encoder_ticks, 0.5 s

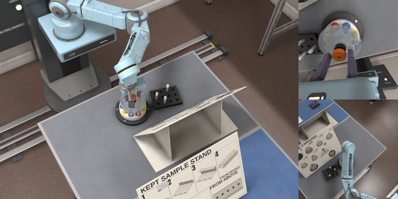R joints -37 82 -100 80 39 126 99, 656 15 113, 0 0 -100, -13 -99 0, 44. Torso joints 483. Camera 1476 -425 1445, -47 32 -82, 52 85 3
1628,2977,914,2959,2493,3477,3170,44,483

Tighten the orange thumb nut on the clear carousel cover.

1645,2882,1069,2891,2470,3308,2642,44,484
